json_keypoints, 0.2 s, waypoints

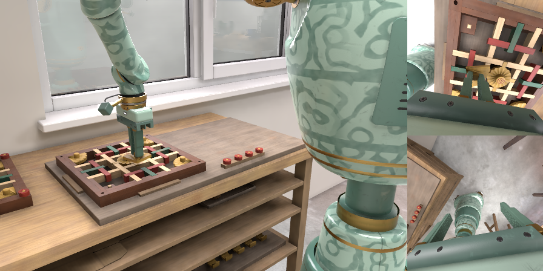R 345 -167 304, 0 0 -100, 0 -100 0, 110. L 156 546 97, 0 0 -100, 77 64 0, 13. Base. Camera -698 349 438, 94 2 -33, 2 -100 -1
{"right": {"points": [345.6, -166.2, 424.2, 345.4, -101.7, 303.9, 345.3, -231.7, 304.4]}, "left": {"points": [155.8, 546.5, 216.9, 168.6, 556.5, 96.9, 143.2, 535.3, 97.0]}, "base": [0.0, 0.0, 0.000]}

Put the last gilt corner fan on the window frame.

{"right": {"points": [346.1, -166.3, 423.9, 346.0, -101.4, 303.9, 346.0, -231.4, 304.0]}, "left": {"points": [73.0, 593.6, 207.3, 82.1, 598.1, 87.3, 64.1, 589.5, 87.3]}, "base": [0.1, -0.1, -0.001]}
